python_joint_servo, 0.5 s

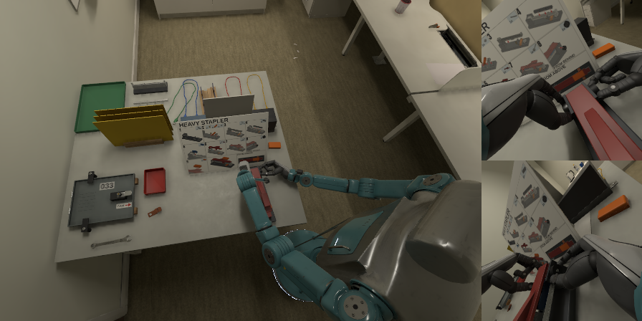R joints 21 9 -38 68 72 7 49, 567 -17 905, 47 88 0, 85 -46 -26, 10, tips 14 28 125, 16 63 126, 6 45 69. L joints 48 3 -28 58 34 -62 -5, 606 55 911, -8 -14 -99, -88 47 0, 8, tips 17 -31 124, 17 -63 125, 7 -45 63. Torso joints 389. Base. Camera 362 402 1966, 27 -32 -91, -69 -72 5
right.servo_j([0.358, 0.156, -0.662, 1.195, 1.250, 0.120, 0.855])
right.gripper.move(0.010)
right.move_thumb(0.014, 0.028, 0.125)
right.move_index(0.016, 0.063, 0.126)
right.move_middle(0.006, 0.045, 0.069)
left.servo_j([0.842, 0.044, -0.484, 1.018, 0.585, -1.084, -0.095])
left.gripper.move(0.008)
left.move_thumb(0.017, -0.031, 0.124)
left.move_index(0.017, -0.063, 0.125)
left.move_middle(0.007, -0.045, 0.063)
torso.move(0.389)
base.move(0.000, 0.000, 0.000)

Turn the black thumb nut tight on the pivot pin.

right.servo_j([0.360, 0.154, -0.662, 1.192, 1.250, 0.116, 0.855])
right.gripper.move(0.015)
right.move_thumb(0.007, 0.027, 0.124)
right.move_index(0.025, 0.066, 0.126)
left.servo_j([0.842, 0.043, -0.485, 1.018, 0.585, -1.082, -0.093])
left.gripper.move(0.000)
left.move_thumb(0.020, -0.055, 0.114)
left.move_index(0.020, -0.038, 0.115)
left.move_middle(0.007, -0.044, 0.063)
